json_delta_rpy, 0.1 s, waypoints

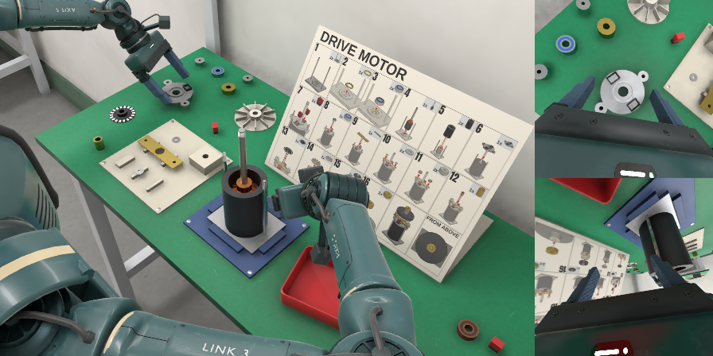R 494 -159 916, 33 61 -72, -88 48 0, 90. L 590 334 832, 29 -51 -81, -87 -49 0, 97. Base. Camera 39 -546 1587, 48 49 -73, 72 -70 0

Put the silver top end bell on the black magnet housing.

{"right": {"position": {"x": -0.8, "y": 0.1, "z": 1.0}, "rotation": {"roll": -0.3, "pitch": 0.1, "yaw": 0.4}, "grip": 0.83}, "left": {"position": {"x": 0.0, "y": 0.0, "z": -10.0}, "rotation": {"roll": -0.4, "pitch": -0.2, "yaw": 0.7}}, "base": {"forward": -0.6, "left": -0.3, "turn_left": 0.0}}
